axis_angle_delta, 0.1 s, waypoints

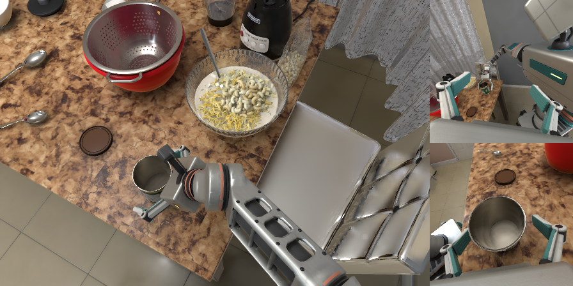R 472 -378 42, 40 58 -71, 82 -57 0, 144. L 382 108 472, -31 -92 -24, -85 38 -37, 144. Camera 196 -508 738, 45 -4 -89, -16 -99 -4

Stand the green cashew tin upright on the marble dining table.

right position: -1.8 -2.5 3.5; rotation: 0.59 0.60 0.54 0.1
left position: 0.0 0.0 0.0
